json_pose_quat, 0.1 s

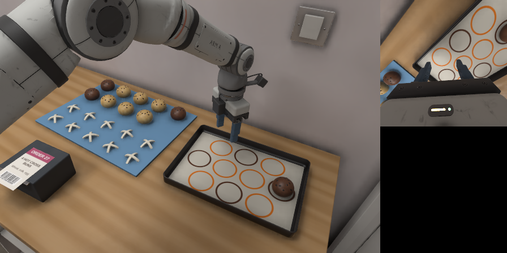R 744 -179 81, 3 -3 -100, -56 -83 0, 64. Base. Camera 182 -363 558, 68 37 -63, 50 -86 4
{"arm": {"position": [0.744, -0.179, 0.081], "rotation": [0.007, 0.956, -0.293, 0.020], "gripper": 0.064}, "base": [0.000, 0.000, 0.000]}

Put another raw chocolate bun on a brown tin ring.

{"arm": {"position": [0.761, -0.122, 0.081], "rotation": [0.007, 0.965, -0.260, 0.024]}}
